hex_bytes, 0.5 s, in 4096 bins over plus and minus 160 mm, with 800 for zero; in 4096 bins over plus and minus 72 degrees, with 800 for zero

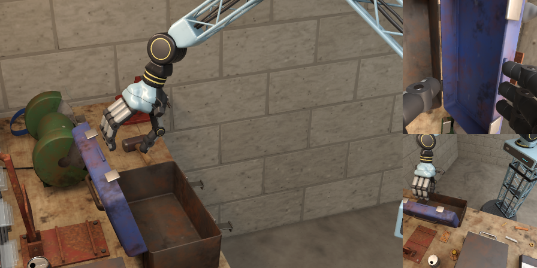R -203 936 1529, -40 90 -17, -84 -44 -33, 79, tips 0 -53 176, 30 50 178, 0 50 178, -30 50 178. Camera 1286, 0 51 86, 100 1 0

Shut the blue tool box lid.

7D7A088CD7EC7FE80D7AC800800800800800800800800800800800800
